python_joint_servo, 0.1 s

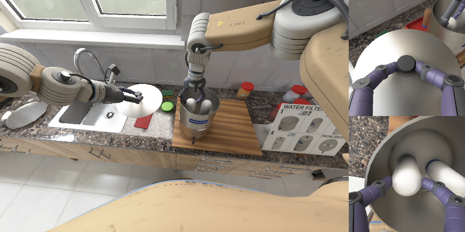R joints 108 2 -124 68 -65 29 -108, 469 -138 279, 0 0 -100, -8 -100 0, 42, tips 0 -29 145, 0 29 146. L joints 79 42 -68 124 -64 -24 -156, 446 101 371, 51 -54 -67, -72 -69 0, 20, tips 0 18 145, 0 -18 145. Torso joints 708. Base. Head -7 54. Camera 88 -8 708, 58 -7 -81, -12 -99 0
right.servo_j([1.890, 0.031, -2.169, 1.191, -1.127, 0.502, -1.885])
right.gripper.move(0.042)
right.move_thumb(0.000, -0.029, 0.145)
right.move_index(0.000, 0.029, 0.146)
left.servo_j([1.373, 0.733, -1.193, 2.161, -1.112, -0.422, -2.717])
left.gripper.move(0.020)
left.move_thumb(0.000, 0.018, 0.145)
left.move_index(0.000, -0.018, 0.145)
torso.move(0.708)
base.move(0.000, 0.000, 0.000)
head.move(-0.120, 0.949)

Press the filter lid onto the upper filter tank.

right.servo_j([1.835, 0.043, -2.064, 1.141, -1.236, 0.432, -1.451])
right.gripper.move(0.027)
right.move_thumb(0.000, -0.008, 0.138)
right.move_index(0.000, -0.005, 0.133)
left.servo_j([1.374, 0.734, -1.192, 2.160, -1.112, -0.420, -2.717])
left.gripper.move(0.005)
left.move_thumb(0.000, -0.011, 0.130)
left.move_index(0.000, 0.022, 0.121)
